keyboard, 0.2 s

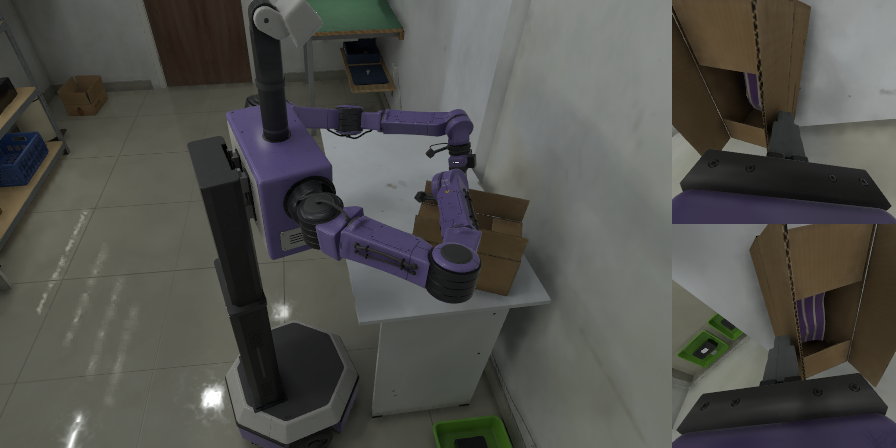R 328 874 907, 25 95 20, 32 -28 91, 0. L 392 876 1100, 17 93 -33, 44 23 87, 0. Base. Camera 1102, -1 68 73, 100 1 0

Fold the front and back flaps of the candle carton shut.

R> d5 f2 w15 i2 l1 L> a5 f1 s14 k3 j1
